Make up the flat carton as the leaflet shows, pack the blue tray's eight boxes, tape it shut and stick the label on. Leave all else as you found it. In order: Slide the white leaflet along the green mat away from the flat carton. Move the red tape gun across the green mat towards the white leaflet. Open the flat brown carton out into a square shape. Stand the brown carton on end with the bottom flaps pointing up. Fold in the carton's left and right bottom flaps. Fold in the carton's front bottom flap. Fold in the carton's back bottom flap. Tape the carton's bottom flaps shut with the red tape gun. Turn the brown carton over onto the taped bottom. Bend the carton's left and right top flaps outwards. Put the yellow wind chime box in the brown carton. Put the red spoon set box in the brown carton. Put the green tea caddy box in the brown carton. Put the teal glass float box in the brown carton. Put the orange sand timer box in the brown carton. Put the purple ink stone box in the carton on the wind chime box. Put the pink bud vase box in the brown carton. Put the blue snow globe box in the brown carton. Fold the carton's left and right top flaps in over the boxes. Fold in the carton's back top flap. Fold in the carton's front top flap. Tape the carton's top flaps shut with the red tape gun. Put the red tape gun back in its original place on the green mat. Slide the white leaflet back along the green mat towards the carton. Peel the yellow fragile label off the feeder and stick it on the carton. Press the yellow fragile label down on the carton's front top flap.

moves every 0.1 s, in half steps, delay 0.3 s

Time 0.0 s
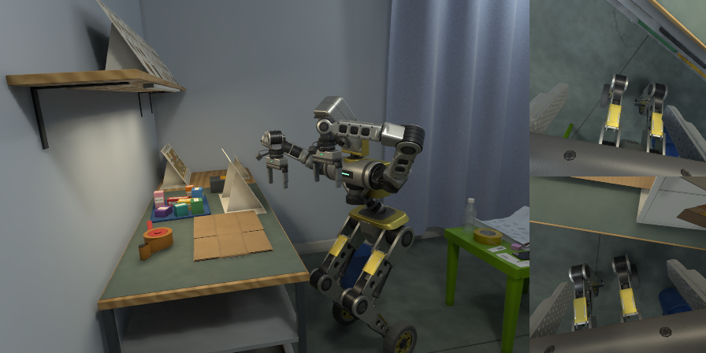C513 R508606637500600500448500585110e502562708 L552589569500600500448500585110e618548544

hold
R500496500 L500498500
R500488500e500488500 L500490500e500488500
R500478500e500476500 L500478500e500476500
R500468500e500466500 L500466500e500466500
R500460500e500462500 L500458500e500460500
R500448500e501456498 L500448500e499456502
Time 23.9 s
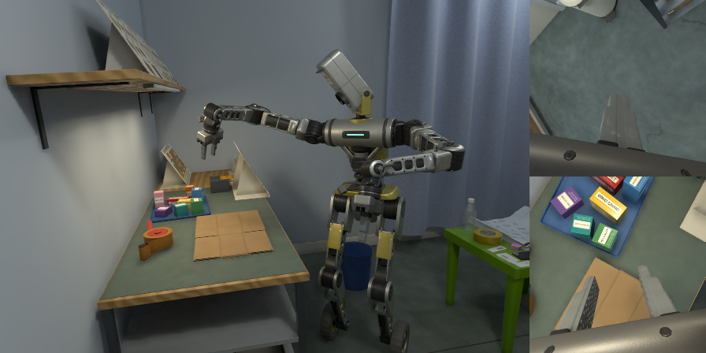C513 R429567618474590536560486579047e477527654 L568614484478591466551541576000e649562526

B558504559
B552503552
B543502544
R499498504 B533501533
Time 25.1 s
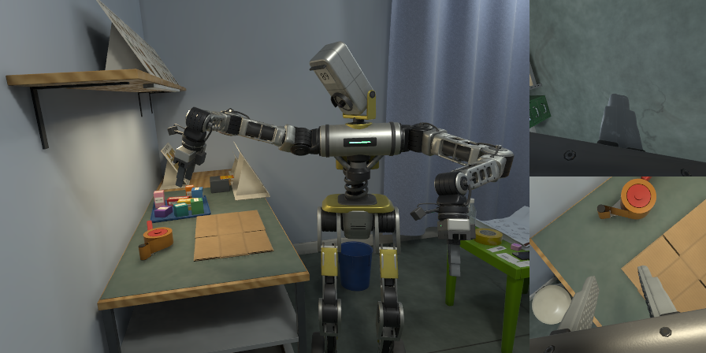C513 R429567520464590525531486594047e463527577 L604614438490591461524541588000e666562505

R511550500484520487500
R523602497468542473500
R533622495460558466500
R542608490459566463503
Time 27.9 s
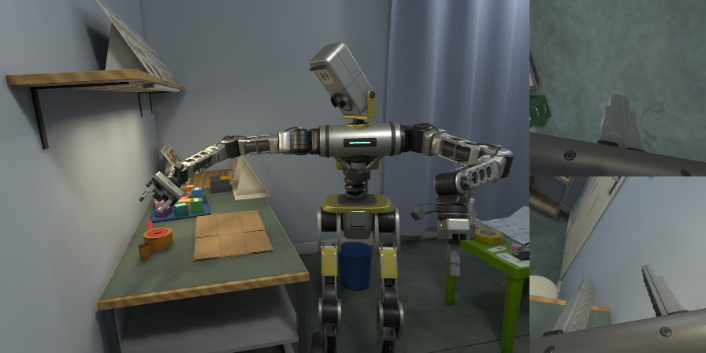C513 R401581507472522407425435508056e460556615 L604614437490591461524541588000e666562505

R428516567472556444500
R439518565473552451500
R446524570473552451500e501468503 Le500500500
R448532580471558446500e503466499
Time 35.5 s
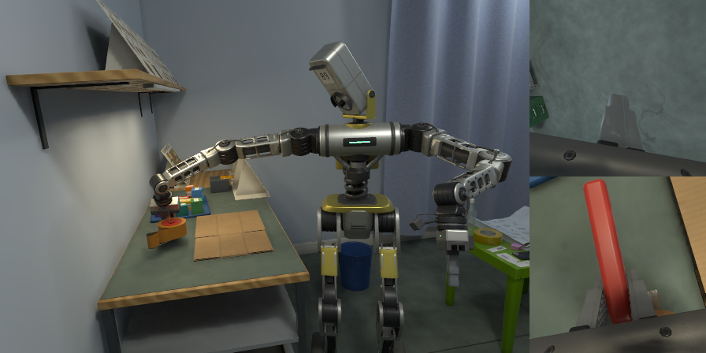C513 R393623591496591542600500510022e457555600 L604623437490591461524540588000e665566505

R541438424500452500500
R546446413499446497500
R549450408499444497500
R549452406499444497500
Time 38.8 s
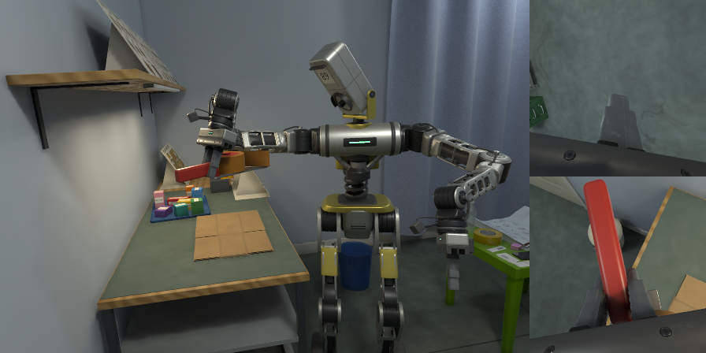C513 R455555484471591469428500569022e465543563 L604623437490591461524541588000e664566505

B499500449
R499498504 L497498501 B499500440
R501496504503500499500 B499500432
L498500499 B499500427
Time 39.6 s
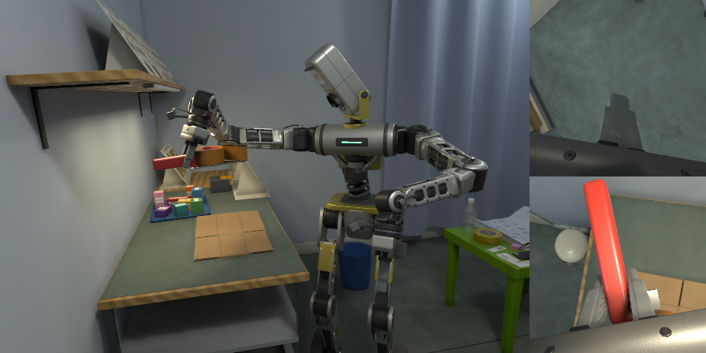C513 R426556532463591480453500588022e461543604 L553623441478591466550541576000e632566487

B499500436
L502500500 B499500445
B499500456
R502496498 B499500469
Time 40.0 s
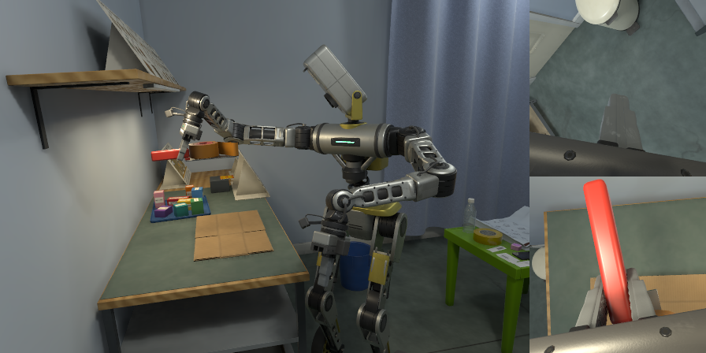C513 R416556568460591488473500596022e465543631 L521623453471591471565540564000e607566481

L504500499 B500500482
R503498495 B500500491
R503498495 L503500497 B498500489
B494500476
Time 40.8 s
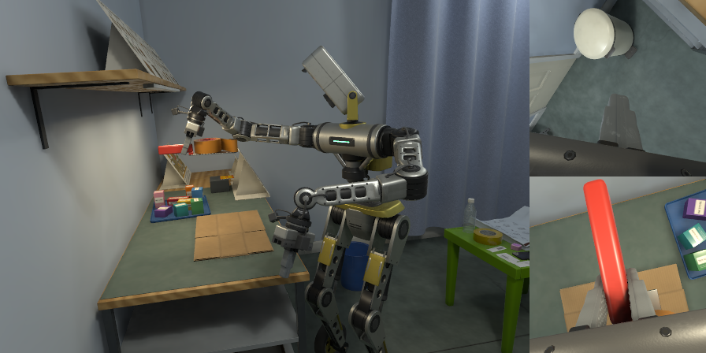C513 R416556598458591496489500599022e474543652 L500623467467591477575541552000e590566480

B484501426
B484501426
L501500502 B484501429
B486501435
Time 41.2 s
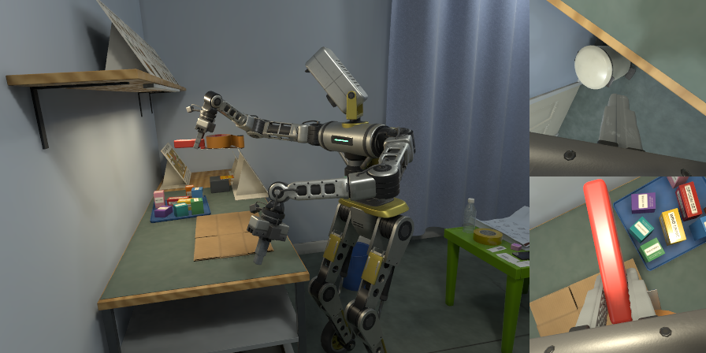C513 R424556637458591504509500600022e492543678 L480623492463591484584541537000e571566487

B488501444
L500500497 B491500455
B493500469
R500498497 B496500484
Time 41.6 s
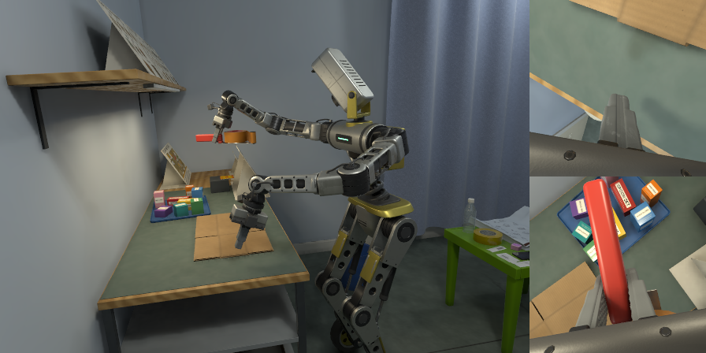C513 R440556672459591511528500596022e514543699 L466623519460591491589541520000e555566496

R499496493 L502500496
R499496493
hold
hold
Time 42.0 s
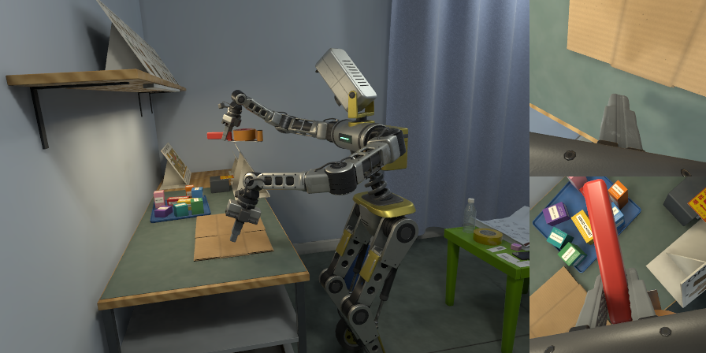C513 R446555682460591514534500594022e522543705 L464623527460591493590541514000e550566499

hold
hold
R501504499
R501538499
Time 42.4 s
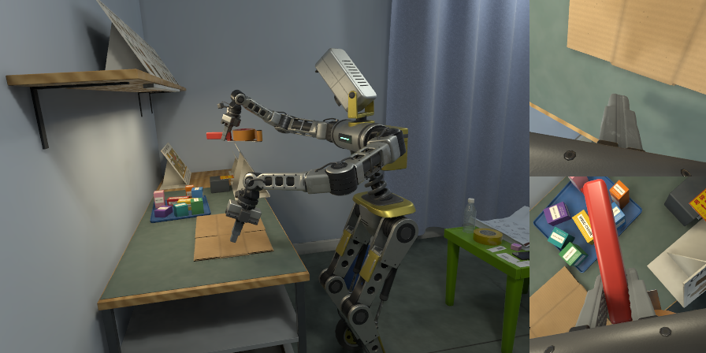C513 R445555681460591514534500594022e521543704 L464623527460591493590541514000e551566499

R500576500
R501598501
R503598500
R503594497
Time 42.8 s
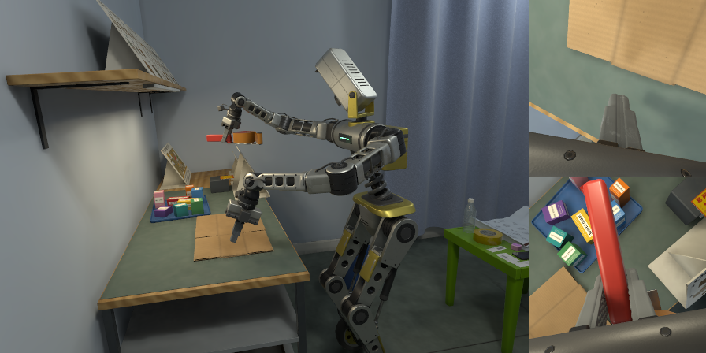C513 R445564681460591514534500594022e523546706 L464623527460591493590541514000e551566499

R503594497
R503596500e514524512
R503598500e511520509
R501596499
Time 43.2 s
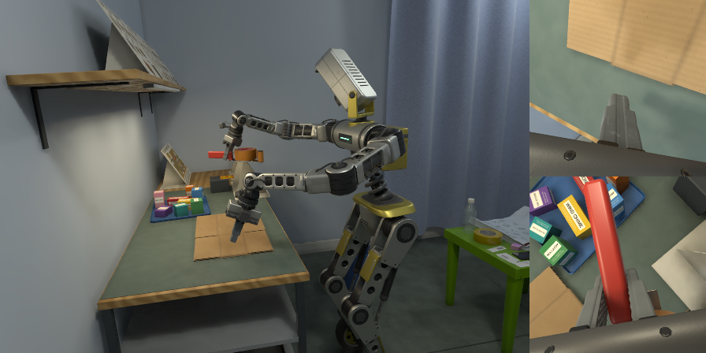C513 R445585681460591514534500594022e526554710 L464623527460591493590541514000e551566499

R501596499
R501594499
R503594500
R503594497
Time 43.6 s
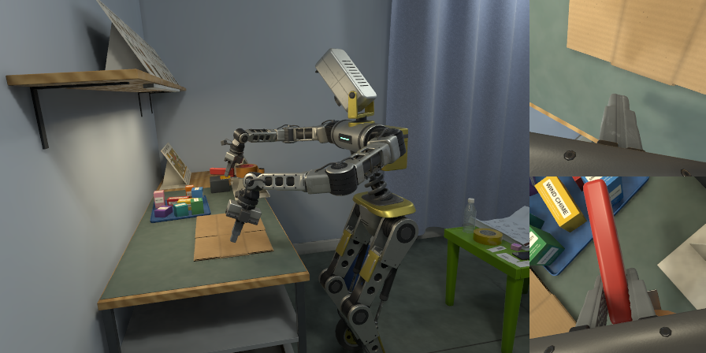C513 R445606681460591514534500594022e528560712 L464623527460591493590541514000e551567499

R503592497
R503578500
R503558500
R501540499
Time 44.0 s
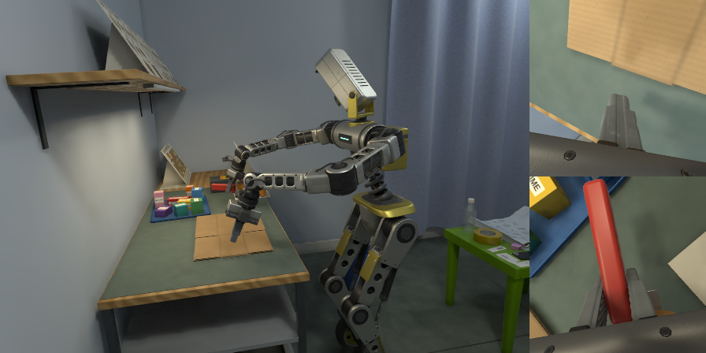C513 R445627681460591514534500594022e528567710 L464623527460591493590541514000e551567499

R501532499500502500526
R501518499
hold
hold
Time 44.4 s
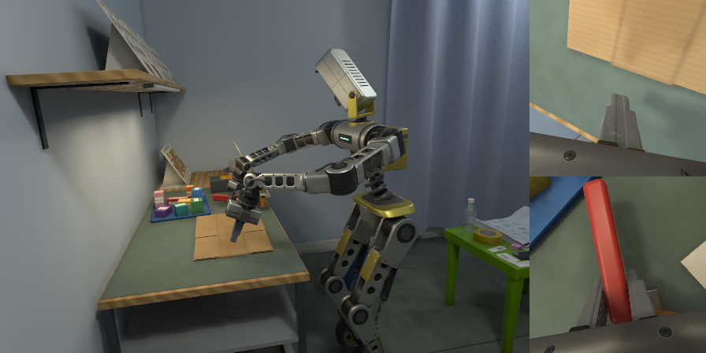C513 R445637681460591514534500594022e528570709 L464623527460591493590541514000e551567499

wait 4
R499500501
hold
hold
hold
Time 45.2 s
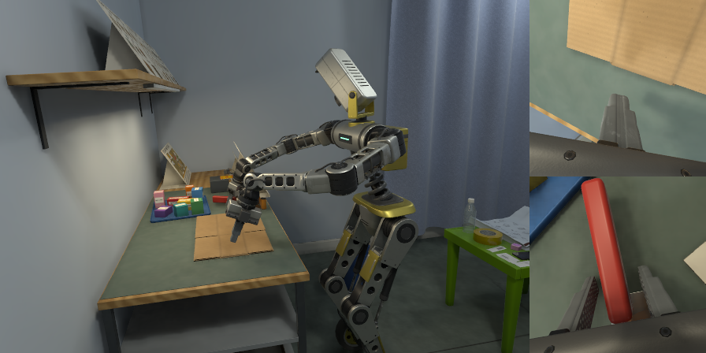C513 R446638681460591514535500594048e528571708 L464623527460591493590541514000e551567499

R516460494e509476516 L499524499
R530420486501498499500 L497544494
R522406480509494495500 L499536496
R501416475516488488505
R473424471528480477500
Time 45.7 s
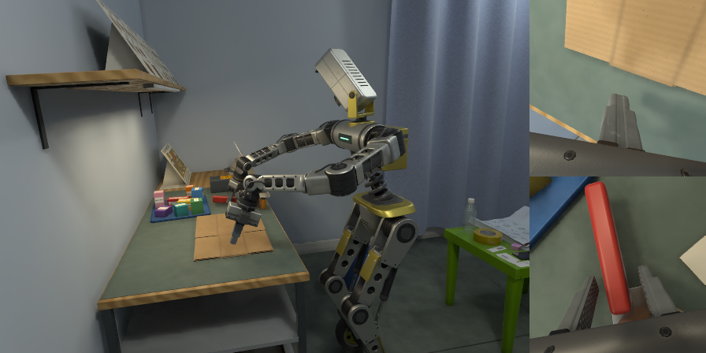C513 R449630680460591515534500594048e529567711 L463628526460591494590540514000e550568500

R453432467535474470505 L500500500
R454450456534470469500
R465472448525470474500
R481500436496470490500
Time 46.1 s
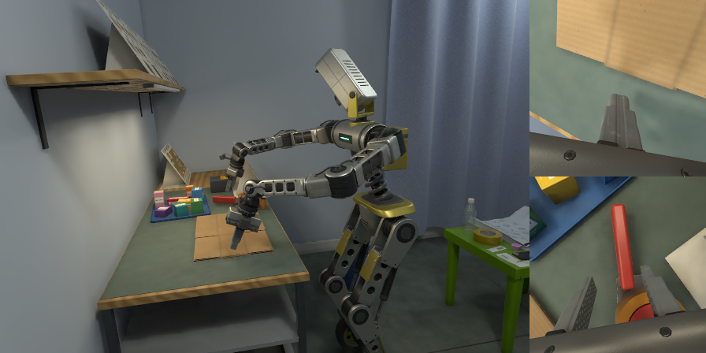C513 R444614674470592526520479596056e519563701 L463629526460591493590541514000e550569500

R495526423464472506500
R510550417446474512500e528528542
R521562410441474513500
R526566405441474513500
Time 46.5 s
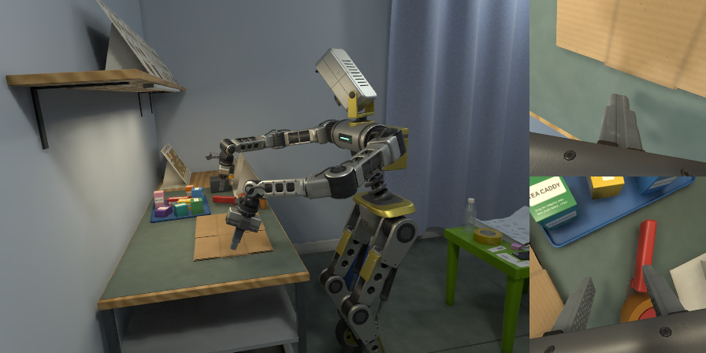C513 R440613660473594520496479598056e513563691 L463629526460591493590541514000e550569500

R526560410444474513500
R516536444464484508500
R506512480
R502500496496500501500
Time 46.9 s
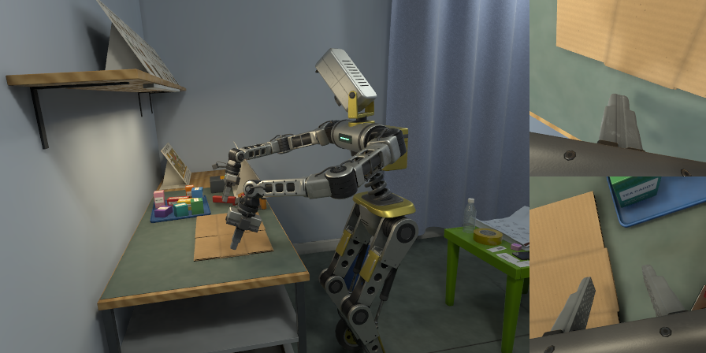C513 R445626641466591475477518596056e520572699 L463629526460591493590541514000e551569500

hold
hold
E502500
E518502
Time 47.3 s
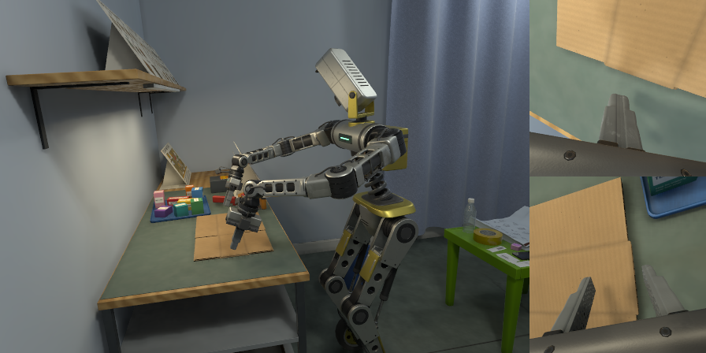C513 R446627638465588469475524594056e522573700 L463629526460591493590541514000e551569500

E547505
E582508
E610510
E623511
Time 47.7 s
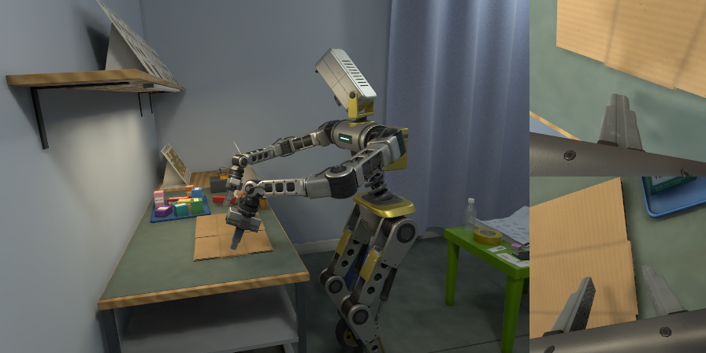C513 R446627638465588468475524594056e522573700 L463629526460591493590541514000e551569500

E617511
E594509
E559506
hold
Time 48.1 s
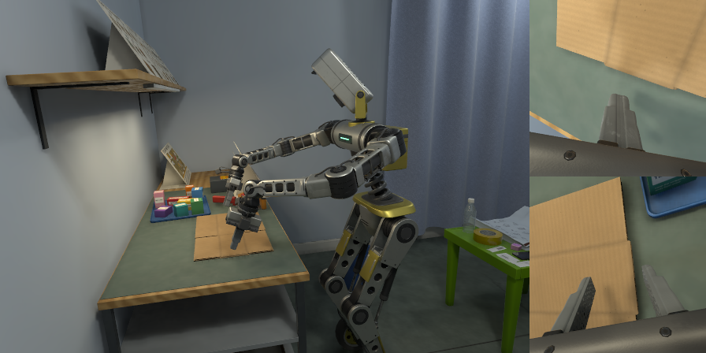C513 R446627638465588468475524594056e522573700 L463629526460591493590541514000e551569500

hold
hold
hold
hold
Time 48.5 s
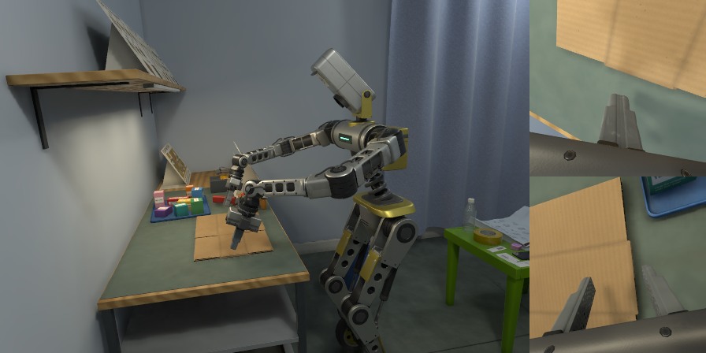C513 R446627638465588468475524594056e522573700 L463629526460591493590541514000e550569500

hold
R500522498 L500522506
R500544494 L498544510
R500548492 L498550512
R500536492 L498538508
R500522492 L500524508
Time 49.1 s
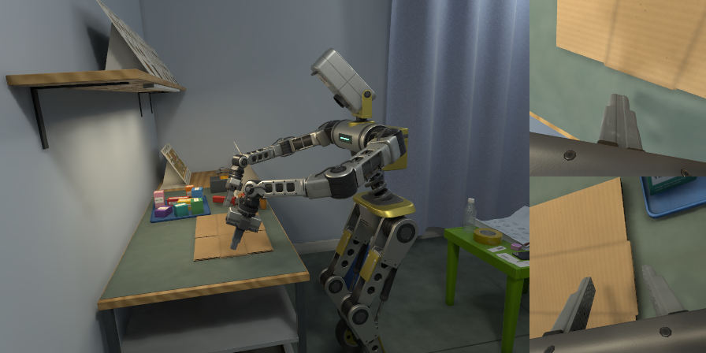C513 R446630638465588469475524594056e522575699 L463632527460591494590541514000e550571501

R502512492 L500512508
R502504492 L498504508
R502500490 L498500510
R502488486 L498500512
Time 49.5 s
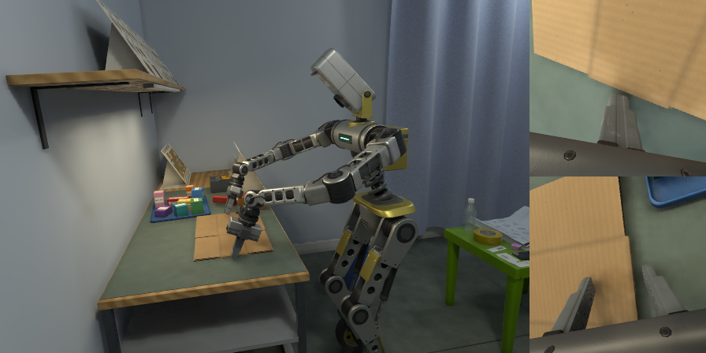C513 R446637636465588468475524594056e521577697 L463639529460591494590541514000e549574503

R502472482 L500500512
R502454482 L502500510
R502438476 L502500512
R504422468e486470496 L504500510
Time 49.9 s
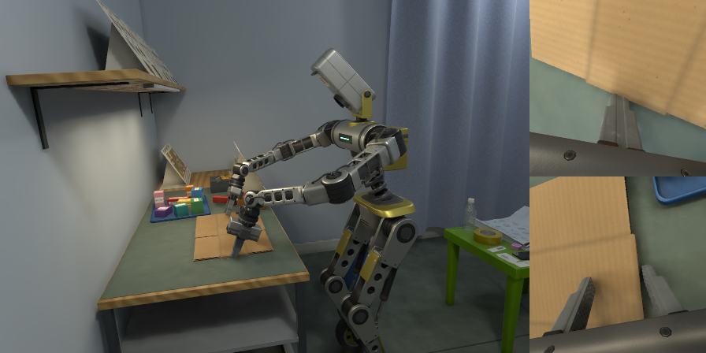C513 R446636634465588469475523594057e521577697 L463639530460591493590541514000e549574504

R506414458e482466492 L504500508
R510408440 L502500506510506500500
R512410424494496498507 L496500506516510502500
R516416402 L490500510532516504500
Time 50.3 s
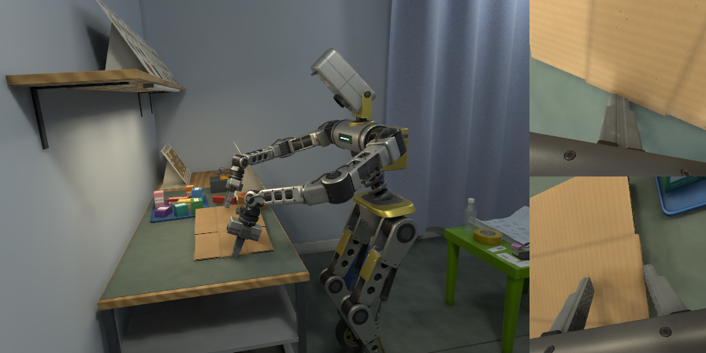C513 R446622632464589471476521595059e518571697 L463639530460591491590541515000e549574504

R520426382 L486498518548522508500
R526442356488492498490 L484496524554526510500
R528462340486490496493 L486496538556528512500
R527486354494494496500e466488404 L492496536554526512500
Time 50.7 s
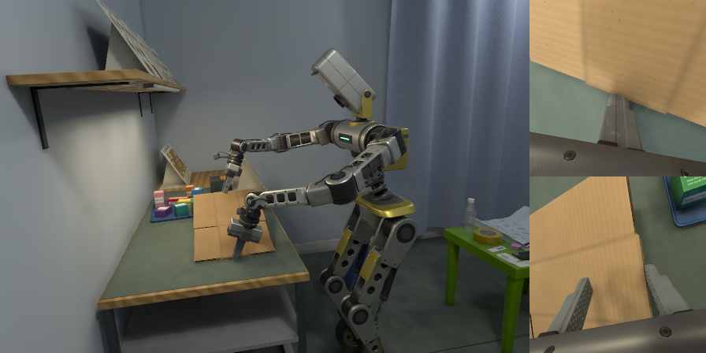C513 R447603624463589475478517596064e513564689 L464639526460591505591539515000e553576500

R519496378506498500500e473480398 L506498518550522508500
R521504380514500502500 L512496510546520508500
R518514388518504502500 L516492496540518508500
R514522418516504502500 L522466460524512504500
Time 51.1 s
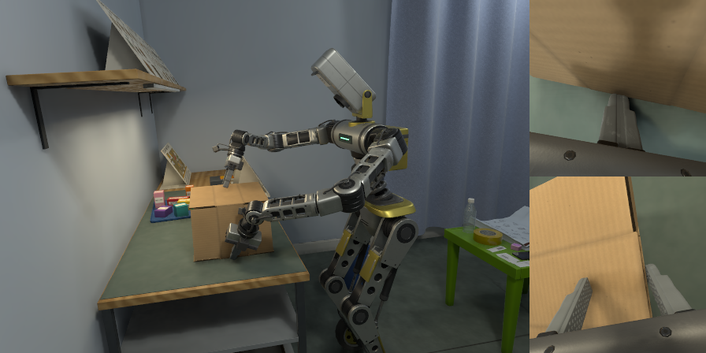C513 R451595598465588469477524594064e507562675 L462639528457582538590540514000e556580499

R508522450512502502500 L532436422510506502500
R506522464508502502500 L540418404e540460442
R506526462508504502500 L544418406500500500500
R508532458510504500500 L548418410
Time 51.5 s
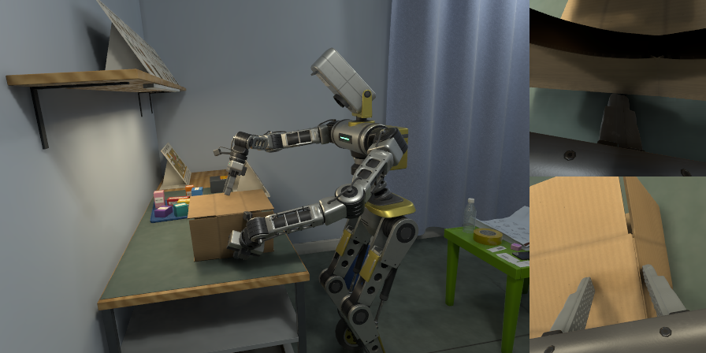C513 R456596575463590480479513597057e505559650 L467634523460566564590540514000e560582498

R508536458510504500500 L548422418
R506536464508502500500 L530450450
R504534472 L510482484
R500522486
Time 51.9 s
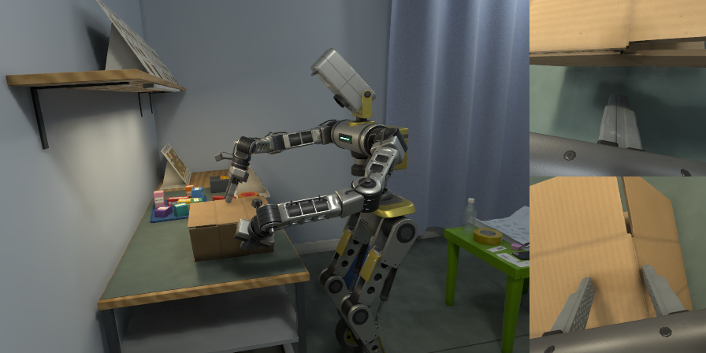C513 R457601566461591485482508598057e507559638 L477616504460566564590541514000e569574487

hold
R498504504502502500500
hold
R498502502502500500500
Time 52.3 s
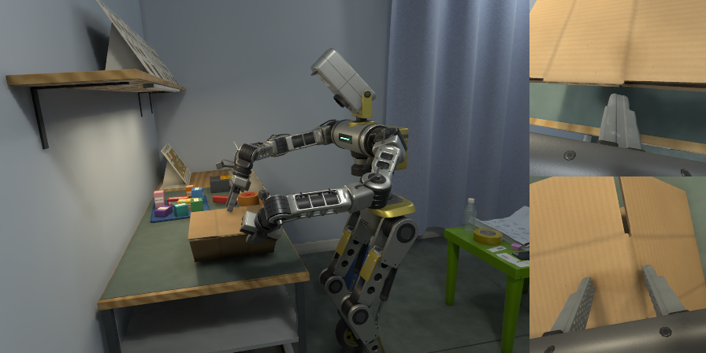C513 R458605560461591487482506598057e509561633 L480612500460566564590541514000e570573486

R498502502
hold
hold
hold
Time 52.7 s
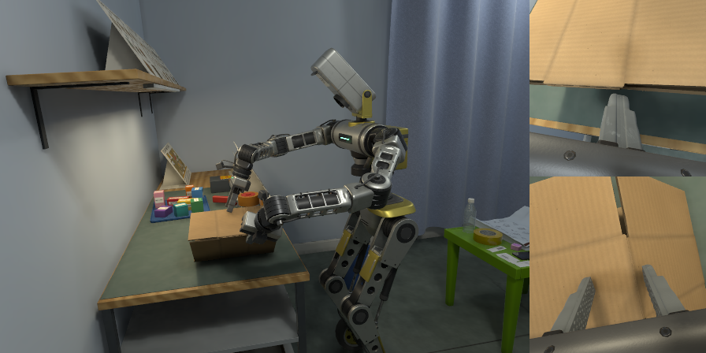C513 R458606560461591488482505598057e509561633 L480612500460566564590541514000e570573486

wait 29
R496482522498500500500
R492460548494498498500e482486562
R488448570490496498500e480482592
R488450582488494498500
R486452592486492498500
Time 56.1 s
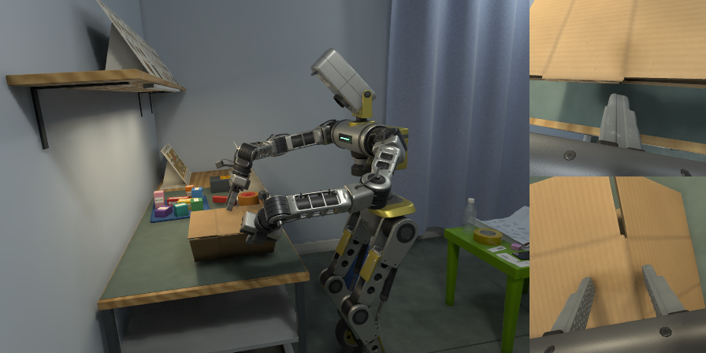C513 R457602565461591486482507598056e507559639 L479612500460566564590541514000e570573486

R488454594484492498500 L502500502500498500512
R508460576 L516496518504486500500
R532464552496498500500 L534490536506474502500
R546460534500498502497 L546488544508468502511
